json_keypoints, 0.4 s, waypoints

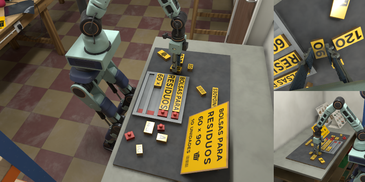R 457 60 50, 1 -1 -100, 21 98 -1, 37. Base. Camera 558 -835 869, -24 61 -75, 96 28 -8
{"arm": {"points": [456.0, 61.2, 170.0, 451.3, 32.5, 50.2, 463.4, 87.8, 49.9]}, "base": [0.0, 0.0, 0.000]}

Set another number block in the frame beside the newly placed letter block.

{"arm": {"points": [437.8, 10.1, 213.6, 444.7, -13.7, 93.8, 433.4, 32.8, 93.4]}, "base": [-0.1, -0.1, 0.000]}
